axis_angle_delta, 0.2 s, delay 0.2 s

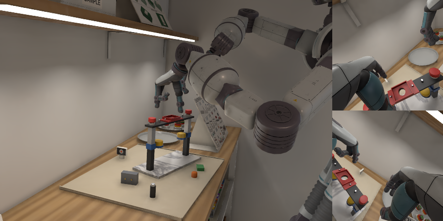R 617 16 1142, 0 0 -100, 100 -1 0, 44, tips 21 26 153, 34 90 155, 9 90 155. L 674 230 1095, -2 -11 -99, -94 33 -2, 69, tips 21 6 153, 22 -114 156, 9 -54 93. Base. Camera 303 1468 1327, 28 -94 -19, -95 -30 5

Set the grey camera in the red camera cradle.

right position: 0.0 0.1 0.0; rotation: -0.99 0.13 -0.01 0.1; gripper: 4.4; thumb: 0.0 0.0 0.0; index: 0.0 0.0 0.0; middle: 0.0 0.0 0.0
left position: 2.4 8.4 -4.0; rotation: -0.90 0.10 0.43 17.9; gripper: 5.3; thumb: 0.0 -1.4 0.0; index: 0.0 0.6 -0.2; middle: 0.0 0.0 0.0
base: 0.0 0.0 0.0
